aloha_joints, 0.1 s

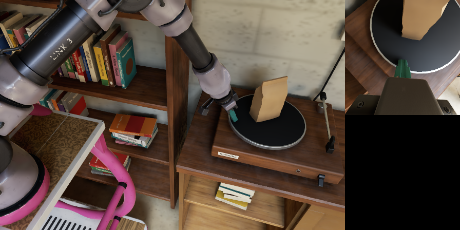R joints -51 52 -6 97 17 5 -11, 714 417 15, 34 30 -89, 66 -75 0, 0. Camera 706 -306 708, -21 68 -70, 96 29 -1
[-0.893, 0.907, -0.104, 1.693, 0.294, 0.090, -0.199, 0.00]

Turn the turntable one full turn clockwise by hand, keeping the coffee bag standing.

[-0.969, 0.931, -0.169, 1.659, 0.325, 0.118, -0.147, 0.00]
